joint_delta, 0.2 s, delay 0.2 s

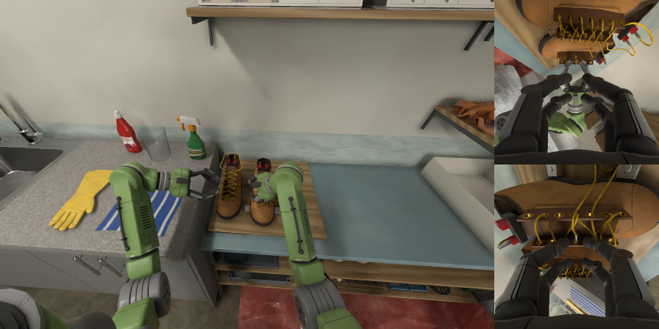R joints -16 7 33 90 48 -114 -131, 607 3 148, 51 33 -79, -83 -5 -56, 19, tips 18 -17 147, 18 18 147, -18 15 147, -18 -15 147. L joints 23 6 32 91 119 -135 -132, 546 154 230, 35 -83 -44, 83 4 56, 15, tips 19 15 146, 18 -15 146, -18 -15 147, -18 15 147. Torso joints 668. Base. Camera 116 14 723, 74 4 -67, 6 -100 1

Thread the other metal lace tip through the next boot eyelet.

R394529518470337417613495t500502499i500498500m500500500r500500500 L500500500500499500500501t500501500i500500500m500501500r500499500 B500500500
